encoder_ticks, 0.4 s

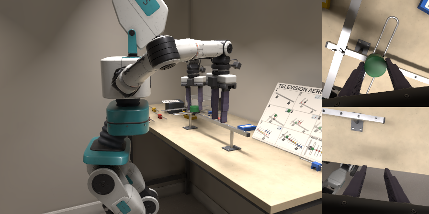R joints 137 59 -123 111 -66 90 25, 400 -300 180, 0 0 -100, 35 -94 0, 46. L joints 110 41 -99 120 103 -84 128, 384 134 125, 5 -3 -100, 78 -62 6, 54. Torso joints 309. Base. Camera 119 -1351 452, 5 98 -21, 100 -6 -1
3603,2725,644,3316,1292,3072,2328,46,3298,2515,927,3408,3216,1089,3510,54,309,0,0,2048

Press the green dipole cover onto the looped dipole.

3603,2722,644,3316,1293,3072,2330,46,3294,2528,922,3413,3215,1085,3501,43,309,0,0,2048
